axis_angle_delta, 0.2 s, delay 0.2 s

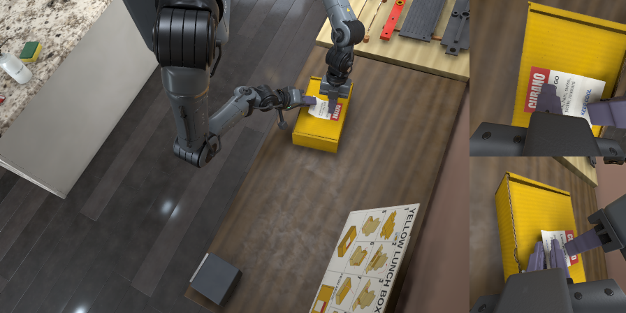R 291 35 907, 73 29 -61, 67 -21 71, 12. L 363 7 895, -8 -25 -96, -96 29 0, 0. Base. Camera 230 -734 2015, -17 45 -88, 98 3 -17

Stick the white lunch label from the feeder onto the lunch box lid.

right position: -3.3 -0.1 1.6; rotation: -0.03 0.10 -0.99 0.1; gripper: 5.2
left position: -0.1 0.1 -0.3; gripper: 4.0
base: 0.0 0.0 0.0
